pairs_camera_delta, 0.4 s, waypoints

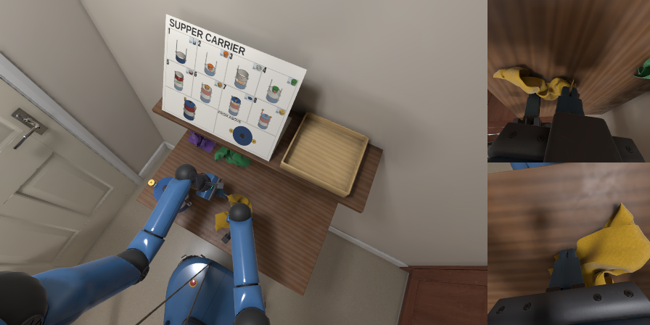R -16 261 1002, -2 39 92, -91 -38 14, 2. L -85 133 990, 52 41 75, 42 -89 19, 2. Base. Camera 1037, 2 -40 -92

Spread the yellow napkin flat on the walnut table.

R: position x=+9 y=+4 z=-6 rotation rx=+0.8 ry=-1.0 rz=-2.7 grip=+3 | L: position x=+1 y=-1 z=-4 rotation rx=+1.1 ry=+0.0 rz=+0.0 grip=-2 | base forward=+0 left=+0 turn_left=+0.0
